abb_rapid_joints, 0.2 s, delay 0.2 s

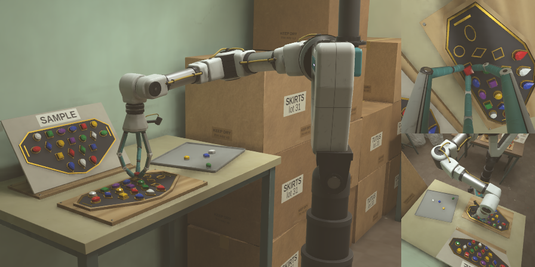R joints 81 45 -91 99 81 -83 -40, 604 -222 41, 0 1 -100, -8 100 1, 19, tips 0 -17 199, 13 8 199, -13 8 199. Torso joints 386. Base. Camera 156 1377 569, 14 -96 -23, -99 -15 0
MoveAbsJ [81.1,44.9,-91.0,99.1,81.5,-82.9,-39.7], vmax, fine, tool0;
g_MoveTo 18.8;
Set_thumb [0.0,-16.9,198.9];
Set_index [13.4,7.9,199.3];
Set_middle [-12.8,7.5,199.0];
Set_torso [385.7];
Set_base [0.0,0.0,0.0];

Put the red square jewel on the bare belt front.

MoveAbsJ [80.4,44.6,-91.4,98.8,80.6,-82.4,-39.1], vmax, fine, tool0;
g_MoveTo 4.0;
Set_thumb [0.0,-10.1,197.1];
Set_index [5.5,2.6,196.5];
Set_middle [-4.6,2.2,196.4];
Set_base [0.0,-0.1,0.0];
